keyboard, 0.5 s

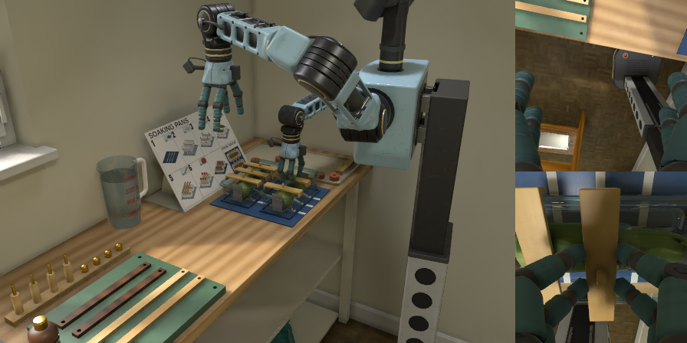R 104 723 1563, 1 100 0, 50 0 86, 21, tips 18 -19 130, 19 18 130, -19 19 131, -19 -19 130. L -90 359 1120, 0 100 0, 38 0 92, 112, tips 19 66 131, 19 -66 131, -19 -66 131, -19 66 131. Base. Camera 824, -1 41 91, 100 2 0

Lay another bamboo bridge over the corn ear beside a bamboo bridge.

R> f8 w1 x15 thumb 0 -3 2 index 0 4 4 middle 0 4 4 ring 0 -4 4
